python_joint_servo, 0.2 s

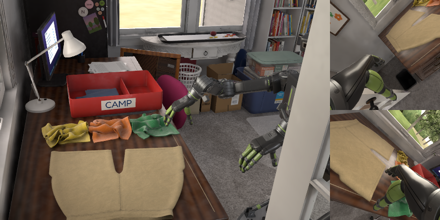R joints 71 20 -54 83 38 -89 43, 620 -92 163, 3 -2 -100, 100 5 3, 96, tips 15 -12 123, 21 106 124, 4 106 125, -13 107 122, -28 104 102. L joints 60 72 -20 106 75 -98 22, 446 416 285, 0 0 -100, -100 0 0, 96, tips 15 12 123, 21 -106 124, 4 -106 125, -13 -107 122, -28 -104 102. Torso joints 334. Base. Camera 911 1306 956, -14 -88 -45, -99 13 5
right.servo_j([1.246, 0.345, -0.937, 1.456, 0.662, -1.559, 0.746])
right.gripper.move(0.096)
right.move_thumb(0.015, -0.012, 0.123)
right.move_index(0.021, 0.106, 0.124)
right.move_middle(0.004, 0.106, 0.125)
right.move_ring(-0.013, 0.107, 0.122)
right.move_little(-0.028, 0.104, 0.102)
left.servo_j([1.048, 1.258, -0.352, 1.852, 1.312, -1.713, 0.380])
left.gripper.move(0.096)
left.move_thumb(0.015, 0.012, 0.123)
left.move_index(0.021, -0.106, 0.124)
left.move_middle(0.004, -0.106, 0.125)
left.move_ring(-0.013, -0.107, 0.122)
left.move_little(-0.028, -0.104, 0.102)
torso.move(0.334)
base.move(0.000, 0.000, 0.000)

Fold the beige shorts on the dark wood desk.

right.servo_j([1.247, 0.341, -0.926, 1.449, 0.672, -1.584, 0.770])
